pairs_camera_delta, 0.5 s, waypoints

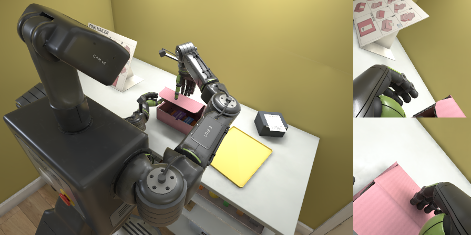R 16 -104 960, -21 90 38, 35 -29 89, 77, tips 15 1 125, 21 93 125, 4 93 126, -13 93 122, -27 92 108. L -87 -96 1021, 73 -30 62, 66 53 -53, 30, tips 15 -25 124, 21 -69 125, 4 -70 125, -13 -70 122, -28 -72 109. Base. Camera 1565, 7 -74 -67

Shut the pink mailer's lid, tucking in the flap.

R: position x=-1 y=+0 z=+0 rotation rx=-0.1 ry=+0.0 rz=+0.0 thumb thumb_x=+0 thumb_y=+1 thumb_z=+0 index index_x=+0 index_y=-1 index_z=+0 middle middle_x=+0 middle_y=-1 middle_z=+0 ring ring_x=+0 ring_y=+0 ring_z=+0 little little_x=-1 little_y=+2 little_z=-1 | L: position x=-39 y=-13 z=+15 rotation rx=-5.4 ry=+2.1 rz=+9.7 grip=+15 thumb thumb_x=+0 thumb_y=+8 thumb_z=+0 index index_x=+0 index_y=-8 index_z=+0 middle middle_x=+0 middle_y=-7 middle_z=+0 ring ring_x=+0 ring_y=-8 ring_z=+0 little little_x=+0 little_y=-8 little_z=+0 | base forward=+0 left=+0 turn_left=+0.0
